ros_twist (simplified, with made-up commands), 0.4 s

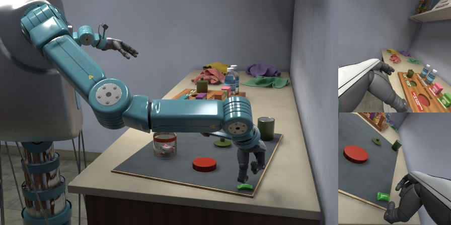R 518 -516 42, 0 0 -100, 84 54 0, 22, tips 16 21 106, 17 73 107, 6 44 74. L 429 430 247, 71 -41 -57, -50 -86 0, 96, tips 15 12 123, 21 -106 124, 4 -106 125. Base. Camera 54 -1308 484, 29 92 -28, 95 -31 -2

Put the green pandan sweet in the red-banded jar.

right_twist: {linear: {x: -0.014, y: 0.027, z: -0.060}, angular: {x: 0.01, y: 0.01, z: 0.38}}
right_gripper: {position: 0.022}
right_thumb: {thumb_x: 0.000, thumb_y: 0.000, thumb_z: 0.000}
right_index: {index_x: 0.000, index_y: 0.000, index_z: 0.000}
right_middle: {middle_x: 0.000, middle_y: 0.000, middle_z: 0.000}
left_twist: {linear: {x: 0.000, y: 0.000, z: 0.000}, angular: {x: 0.00, y: 0.00, z: 0.00}}
left_gripper: {position: 0.096}
left_thumb: {thumb_x: 0.000, thumb_y: 0.000, thumb_z: 0.000}
left_index: {index_x: 0.000, index_y: 0.000, index_z: 0.000}
left_middle: {middle_x: 0.000, middle_y: 0.000, middle_z: 0.000}
cmd_vel: {linear: {x: 0.000, y: 0.000}, angular: {z: 0.000}}
